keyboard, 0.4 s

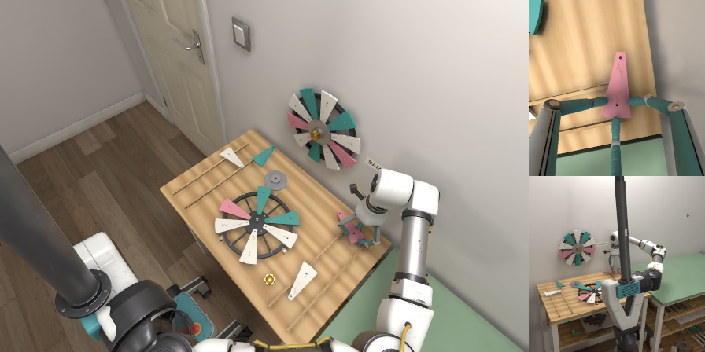R 303 830 333, 1 100 0, 100 -1 -1, 37, tips 0 -24 197, 21 16 198, -23 11 198. Camera 867, 0 83 56, 100 -1 0

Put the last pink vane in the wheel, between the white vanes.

> a101 r8 s21 e2 x15
